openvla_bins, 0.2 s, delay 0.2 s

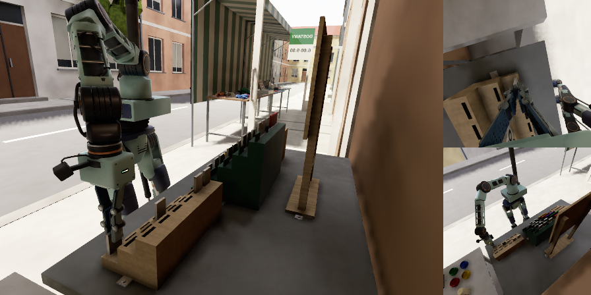R -240 186 552, -3 96 28, -92 -14 37, 6. Base. Camera 422, 4 -96 -29

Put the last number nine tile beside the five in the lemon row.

135 107 137 128 128 128 0 128 128 128
